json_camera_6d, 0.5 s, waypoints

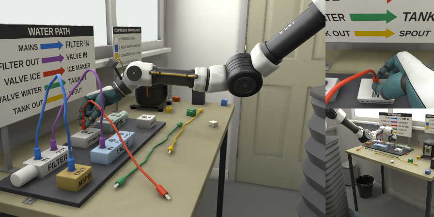R -237 43 904, -35 90 -27, -83 -16 53, 1, tips 17 36 124, 17 59 126, 6 45 63, -10 43 56, -22 42 51. Base. Camera 353, 0 -97 -26
{"arm": {"position": [-0.237, 0.043, 0.904], "rotation": [-0.427, -0.413, -0.805, -0.834, -0.164, 0.527], "gripper": 0.001, "thumb": [0.017, 0.036, 0.124], "index": [0.017, 0.059, 0.126], "middle": [0.006, 0.045, 0.063], "ring": [-0.010, 0.043, 0.056], "little": [-0.022, 0.042, 0.051]}, "base": [0.000, 0.000, 0.000]}

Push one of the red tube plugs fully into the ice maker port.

{"arm": {"position": [-0.237, 0.048, 0.905], "rotation": [-0.429, -0.412, -0.804, -0.834, -0.162, 0.528], "gripper": 0.000, "thumb": [0.020, 0.060, 0.114], "index": [0.020, 0.034, 0.115], "middle": [0.006, 0.045, 0.063], "ring": [-0.010, 0.042, 0.056], "little": [-0.021, 0.041, 0.051]}, "base": [0.000, 0.000, 0.000]}
